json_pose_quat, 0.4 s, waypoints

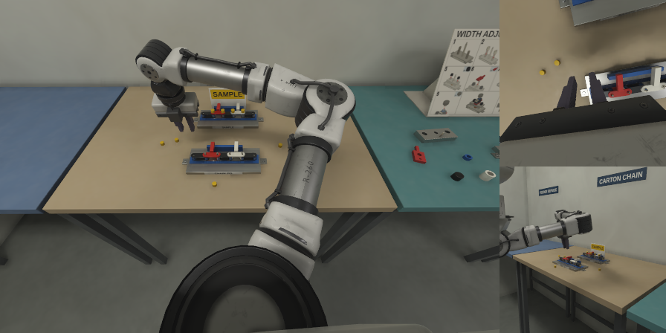R 743 166 95, 21 -1 -98, -3 -100 0, 24. Camera 245 -5 505, 62 -4 -78, -6 -100 0
{"arm": {"position": [0.743, 0.166, 0.095], "rotation": [0.003, 0.995, -0.016, 0.103], "gripper": 0.024}}

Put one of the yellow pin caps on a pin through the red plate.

{"arm": {"position": [0.779, 0.228, 0.067], "rotation": [0.004, 0.981, -0.013, 0.195]}}
